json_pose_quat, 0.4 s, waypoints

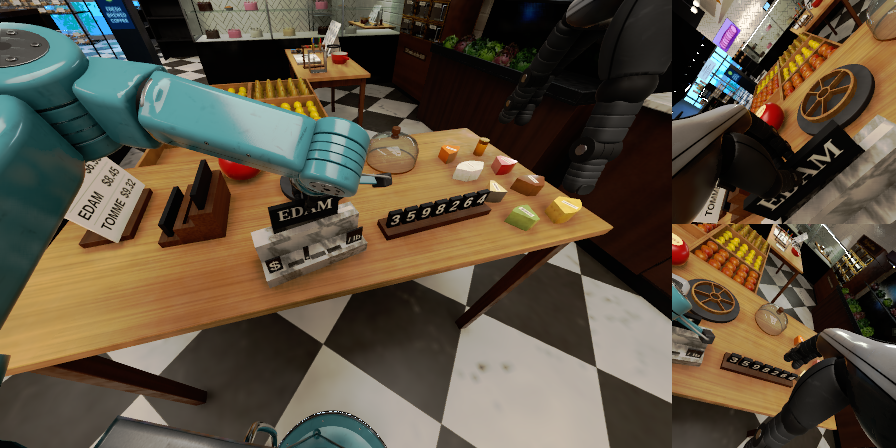R 385 -139 357, 0 0 -100, 100 0 0, 96, tips 15 -12 123, 21 106 124, 4 106 125. L 509 124 144, 12 19 -98, -83 -53 -20, 8, tips 15 -35 124, 21 -57 125, 4 -58 125. Base. Camera 172 12 448, 68 10 -73, 14 -99 0
{"right": {"position": [0.385, -0.139, 0.357], "rotation": [0.000, 0.707, 0.707, 0.000], "gripper": 0.096, "thumb": [0.015, -0.012, 0.123], "index": [0.021, 0.106, 0.124], "middle": [0.004, 0.106, 0.125]}, "left": {"position": [0.509, 0.124, 0.144], "rotation": [0.110, -0.874, 0.473, -0.007], "gripper": 0.008, "thumb": [0.015, -0.035, 0.124], "index": [0.021, -0.057, 0.125], "middle": [0.004, -0.058, 0.125]}, "base": [0.000, 0.000, 0.000]}

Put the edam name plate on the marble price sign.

{"left": {"position": [0.511, 0.122, 0.136], "rotation": [0.109, -0.874, 0.474, -0.006], "gripper": 0.000, "thumb": [0.016, -0.047, 0.121], "index": [0.020, -0.051, 0.123], "middle": [0.004, -0.055, 0.124]}}
